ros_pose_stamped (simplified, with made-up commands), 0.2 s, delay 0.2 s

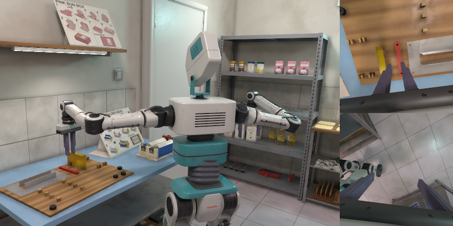R 220 -439 172, 0 0 -100, 0 -100 0, 128. L 284 667 121, 0 -1 -100, -64 77 -1, 26. Base. Camera -1252 620 635, 93 -32 -19, -32 -95 3
right_pose: {position: {x: 0.2199, y: -0.4388, z: 0.1716}, orientation: {x: 1.000, y: -0.001, z: -0.001, w: 0.000}}
right_gripper: {position: 0.1280}
left_pose: {position: {x: 0.2844, y: 0.6668, z: 0.1206}, orientation: {x: 0.339, y: -0.941, z: 0.006, w: 0.001}}
left_gripper: {position: 0.0260}
base: {forward: 0.0000, left: 0.0000, turn_left: 0.000}

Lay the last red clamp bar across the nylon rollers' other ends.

right_pose: {position: {x: 0.2201, y: -0.4389, z: 0.1716}, orientation: {x: 1.000, y: -0.001, z: -0.001, w: 0.000}}
left_pose: {position: {x: 0.2806, y: 0.6790, z: 0.0608}, orientation: {x: 0.343, y: -0.939, z: 0.001, w: -0.002}}
